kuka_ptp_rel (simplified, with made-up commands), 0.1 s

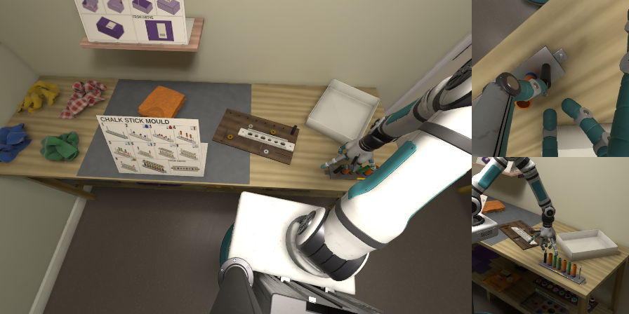R joints 28 32 121 1 27 -38, 447 -205 122, 0 1 -100, 99 16 1, 29, tips 0 -22 147, 108 -35 133, 13 18 146, -13 18 146, -108 -35 133. Torso joints 770. Base. Head 12 64. Camera 2 198 895, 43 9 -90, 21 -98 0

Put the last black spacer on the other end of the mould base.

PTP_REL {A1 -2.83, A2 0.03, A3 -0.97, A4 -0.03, A5 0.85, A6 3.16}
GRIP(29.2)
SET_little({little_x -1.1, little_y -0.6, little_z -1.1})
